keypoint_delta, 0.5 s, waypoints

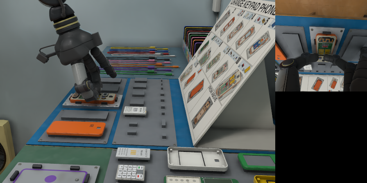R -106 270 683, 33 94 -2, 7 0 100, 13, tips 0 -19 158, 30 122 159, 0 17 160, -30 123 159. Camera 293, 0 35 94, 100 0 0

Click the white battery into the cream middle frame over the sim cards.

R500484500499499495499499504t500500500i500503497m500500500r500502498
